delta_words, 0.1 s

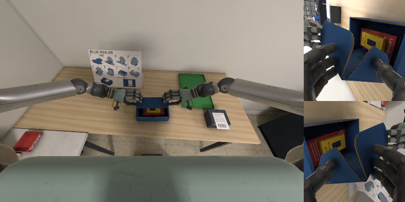R 99 524 349, -86 51 0, -51 -86 -3, 57, tips 0 -38 145, 23 36 147, 0 37 147, -23 36 147. L -90 525 349, 86 51 1, -51 86 1, 57, tips 0 38 145, 23 -36 147, 0 -37 147, -23 -36 147. Base. Head 0 56. Camera 697, 0 83 56, 100 0 0

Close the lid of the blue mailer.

R down 12 near 17 tipaway 1 tipleft 1 close 1t500500500i500500500m500500500r500500500 L right 1 down 12 near 17 tipaway 1 close 1t500500500i500500500m500501500r500499500 B500500500
